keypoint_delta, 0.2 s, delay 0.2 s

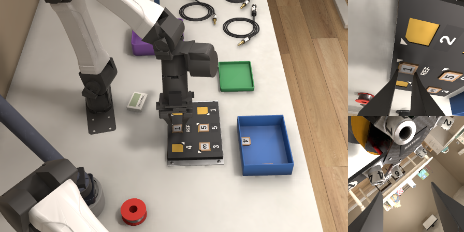R 96 755 276, 77 42 49, -24 -53 82, 75. L -28 850 767, 0 89 -45, 100 0 1, 24. Camera 877, -3 73 69, 100 4 0

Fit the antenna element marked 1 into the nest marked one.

L492480502511500508522500495
